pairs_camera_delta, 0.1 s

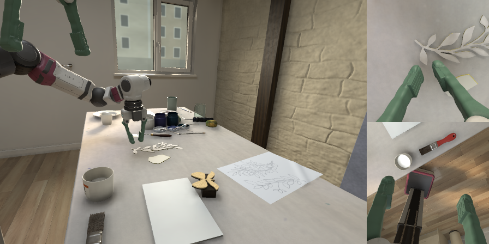R -210 -122 317, -4 96 28, -37 25 -89, 100. L -184 66 769, 0 95 31, 87 -15 47, 17. Camera 346, 4 -96 -28

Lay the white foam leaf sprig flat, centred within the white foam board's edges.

R: position x=+0 y=+0 z=+0 | L: position x=-1 y=+0 z=-1 rotation rx=+0.1 ry=+0.0 rz=+0.2 grip=-4
